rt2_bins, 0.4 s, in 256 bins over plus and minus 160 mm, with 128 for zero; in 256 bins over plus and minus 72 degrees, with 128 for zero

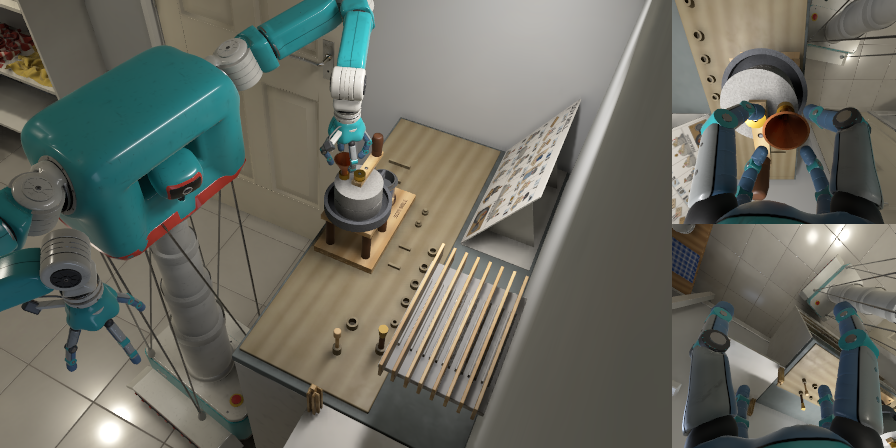R 328 -360 372, 0 0 -100, 0 100 0, 126, tips 0 -73 123, 72 0 123, 0 72 123, -72 0 123. L 340 309 302, -1 1 -100, -57 -82 -1, 60, tips 0 37 123, 36 0 123, 0 -36 123, -36 0 123. Base. Camera 952 -543 1279, -39 52 -76, 79 61 1

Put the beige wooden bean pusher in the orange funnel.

0 128 128 128 128 128 128 0 128 128 128 128 128 128 128 128 128 128 128 128 145 104 162 128 128 128 188 128 118 127 116 128 127 128 139 126 139 128 127 128 128 128
